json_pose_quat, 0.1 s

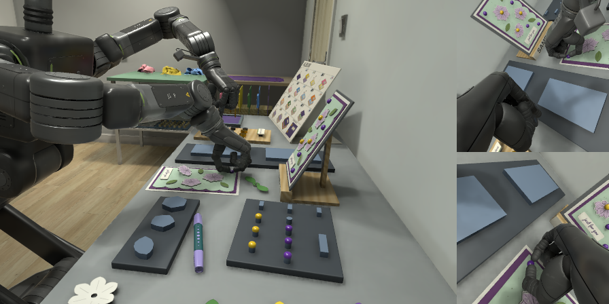R 563 -43 1, 0 0 -100, 94 35 0, 1, tips 19 34 106, 19 56 108, 6 45 63, -10 43 56, -22 42 51. L 503 138 113, 0 -1 -100, -82 57 0, 0, tips 21 -44 80, 18 -46 124, 7 -44 75, -10 -40 66, -22 -39 60. Base. Camera 644 -815 325, -11 94 -32, 99 13 3
{"right": {"position": [0.563, -0.043, 0.001], "rotation": [0.001, -0.572, -0.820, -0.001], "gripper": 0.001, "thumb": [0.019, 0.034, 0.106], "index": [0.019, 0.056, 0.108], "middle": [0.006, 0.045, 0.063], "ring": [-0.010, 0.043, 0.056], "little": [-0.022, 0.042, 0.051]}, "left": {"position": [0.503, 0.138, 0.113], "rotation": [0.000, 0.462, -0.887, 0.003], "gripper": 0.000, "thumb": [0.021, -0.044, 0.080], "index": [0.018, -0.046, 0.124], "middle": [0.007, -0.044, 0.075], "ring": [-0.010, -0.040, 0.066], "little": [-0.022, -0.039, 0.060]}, "base": [0.000, 0.000, 0.000]}

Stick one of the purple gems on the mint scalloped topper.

{"right": {"position": [0.563, -0.044, 0.000], "rotation": [0.001, -0.572, -0.820, 0.001], "gripper": 0.002, "thumb": [0.019, 0.033, 0.106], "index": [0.019, 0.057, 0.108], "ring": [-0.010, 0.043, 0.057], "little": [-0.021, 0.042, 0.052]}, "left": {"rotation": [0.001, 0.462, -0.887, 0.003], "thumb": [0.021, -0.045, 0.081], "index": [0.017, -0.048, 0.124], "little": [-0.022, -0.038, 0.060]}}
